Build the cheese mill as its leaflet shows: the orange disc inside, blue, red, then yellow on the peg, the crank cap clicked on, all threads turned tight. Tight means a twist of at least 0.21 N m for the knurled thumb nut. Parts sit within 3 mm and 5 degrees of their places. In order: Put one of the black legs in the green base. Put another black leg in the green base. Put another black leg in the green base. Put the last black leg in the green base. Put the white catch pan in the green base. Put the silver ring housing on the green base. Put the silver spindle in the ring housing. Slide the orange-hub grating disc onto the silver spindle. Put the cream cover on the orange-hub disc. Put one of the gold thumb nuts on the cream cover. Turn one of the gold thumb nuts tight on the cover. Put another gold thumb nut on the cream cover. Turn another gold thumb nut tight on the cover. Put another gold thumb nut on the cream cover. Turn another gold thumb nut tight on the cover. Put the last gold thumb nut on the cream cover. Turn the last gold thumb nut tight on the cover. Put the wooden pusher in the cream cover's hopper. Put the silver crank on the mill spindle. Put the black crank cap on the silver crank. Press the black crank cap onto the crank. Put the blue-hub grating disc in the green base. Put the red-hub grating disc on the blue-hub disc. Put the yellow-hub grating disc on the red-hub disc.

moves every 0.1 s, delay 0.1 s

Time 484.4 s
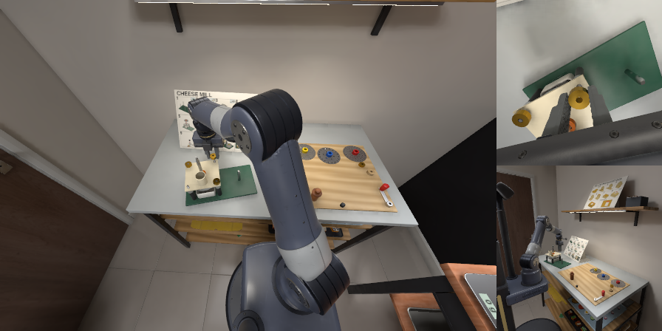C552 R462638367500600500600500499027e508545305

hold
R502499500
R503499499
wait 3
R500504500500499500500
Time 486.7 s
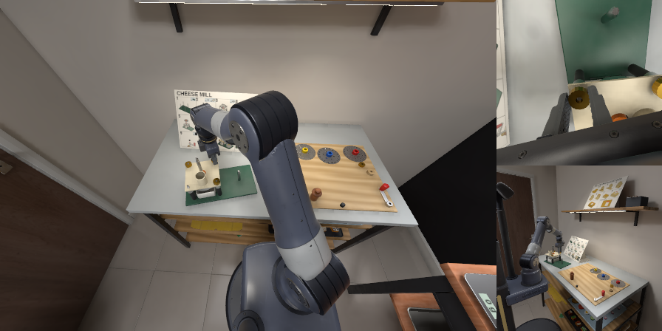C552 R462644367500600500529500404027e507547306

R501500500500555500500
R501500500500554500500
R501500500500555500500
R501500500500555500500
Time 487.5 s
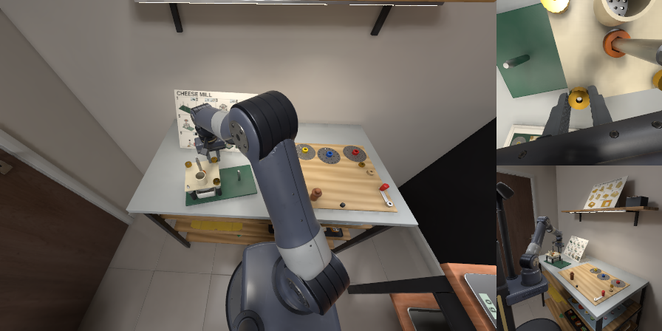C552 R462644367500600500402500482027e507547306

R501499500500555500500
R501499500500555500500
R501499500500554500500
R501499500500555500500
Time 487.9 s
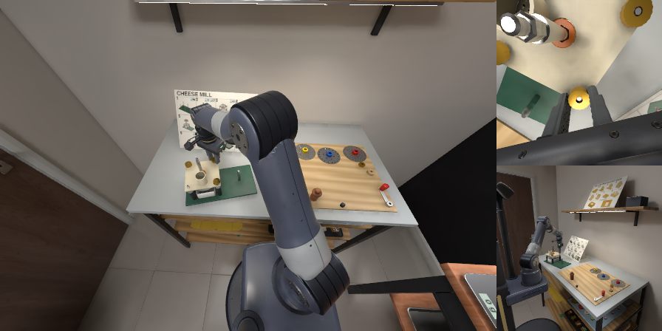C552 R462644367500600500420500560027e507547307

R501499500500554500500
R501499500500555500500
R501499500500556500500
R501499500500556500500
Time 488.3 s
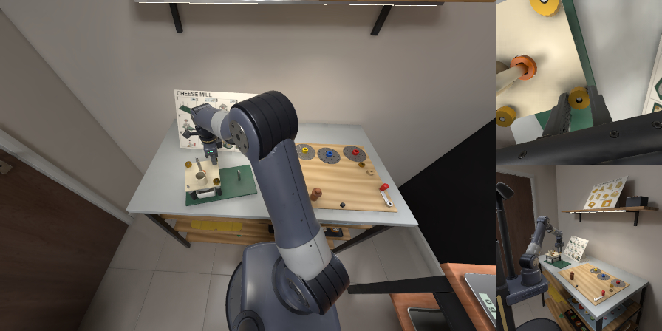C552 R462644367500600500491500600027e507547307

R501499500500554500500
R501499500500551500500
R501499500500532500500
R501499500500511500500
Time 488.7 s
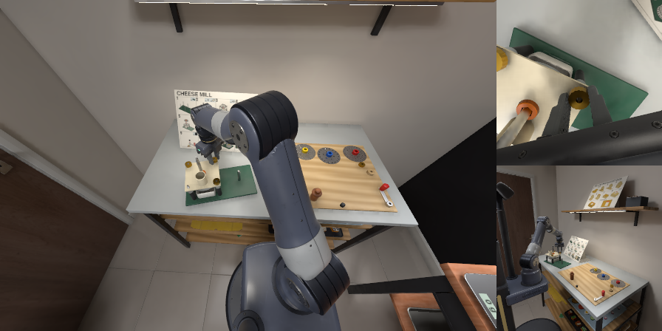C552 R462644367500600500564500577027e507547307

R501499500500502500500
hold
hold
R501499500500476500510
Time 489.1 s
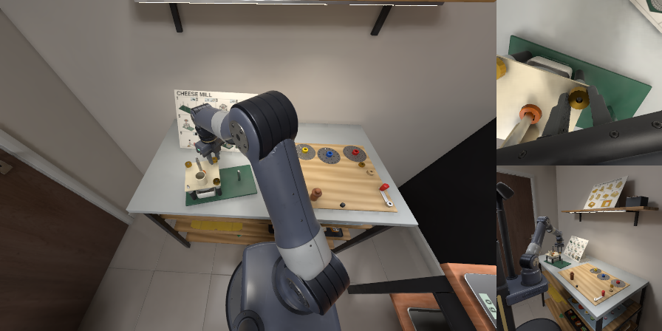C552 R462644367500600500566500575027e507547307

R501499500500453500506
R501499499500445500500
R501499499500445500500
R501499499500446500500
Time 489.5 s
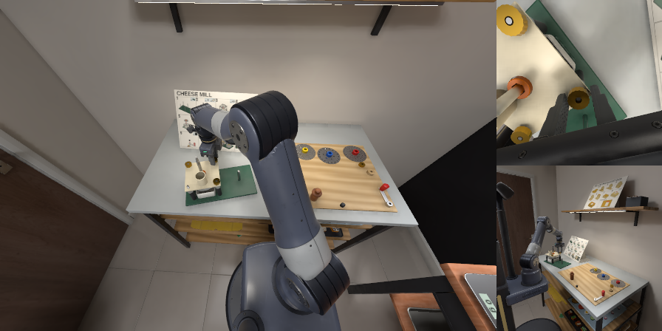C552 R462644367500600500506500600033e507547306

R501500499500445500500
R501500499500445500500
R501499499500445500500
R501499499500445500500
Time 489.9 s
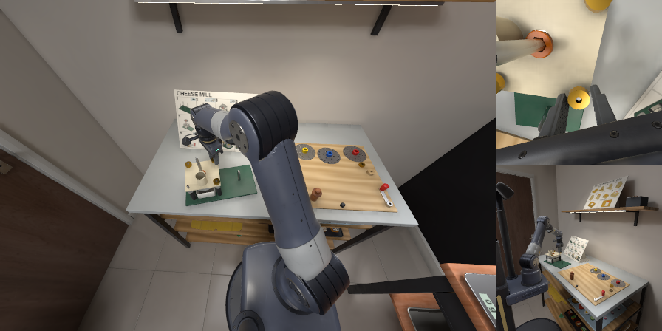C552 R462644367500600500430500572033e507547306

R501499499500446500500
R501499499500446500500
R501499499500445500500
R501499499500445500500
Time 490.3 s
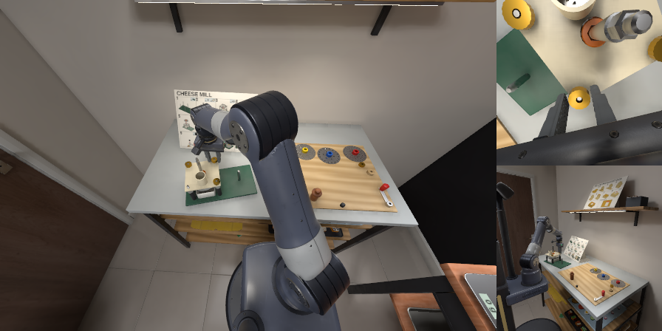C552 R462644367500600500400500496033e507547306

R501499499500446500500
R501499499500445500500
R501499500500444500500
R501499500500446500500
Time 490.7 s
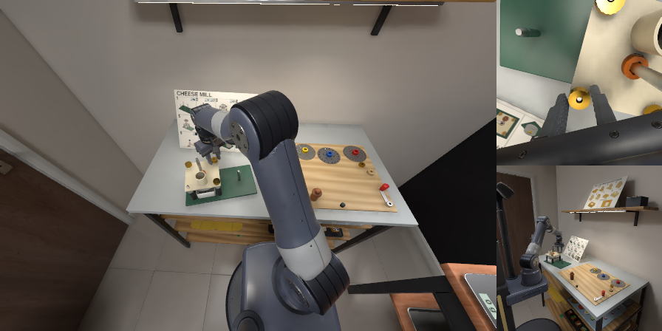C552 R462644367500600500435500424033e507547306

R501499499500445500500
R501499499500446500500
R501499499500445500500
R501500499500444500500
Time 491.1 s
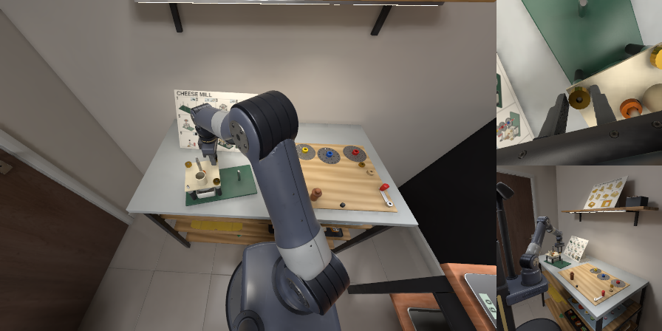C552 R462644367500600500513500401033e507547306

R501500499500446500500
R501499499500447500500
R501499500500445500500
R501499500500445500500
